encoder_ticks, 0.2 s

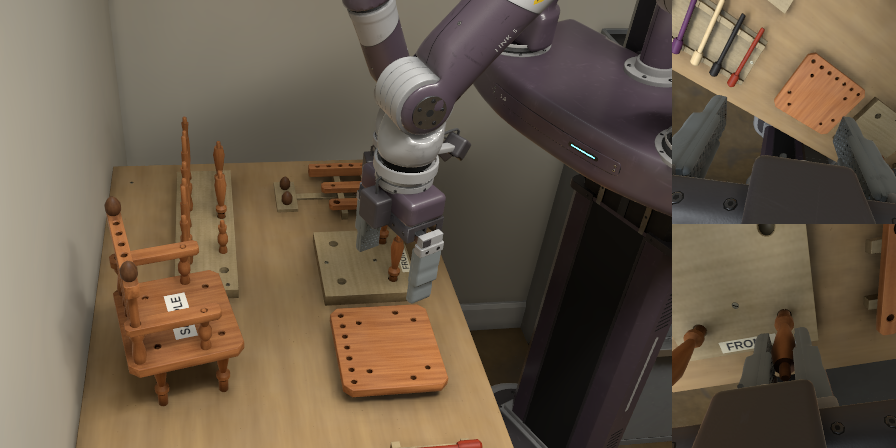R joints 7 41 47 114 1 -22 17, 255 -214 91, -1 0 -100, -41 -91 0, 20. L joints -11 35 10 91 0 43 11, 495 106 308, 0 0 -100, 0 -100 0, 94. Torso joints 867. Base. Camera 970 667 925, -45 -65 -61, -84 53 6
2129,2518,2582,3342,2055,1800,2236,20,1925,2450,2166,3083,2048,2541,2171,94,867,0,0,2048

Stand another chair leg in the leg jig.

2131,2518,2583,3342,2051,1798,2237,0,1925,2450,2166,3083,2048,2541,2171,94,867,0,0,2048
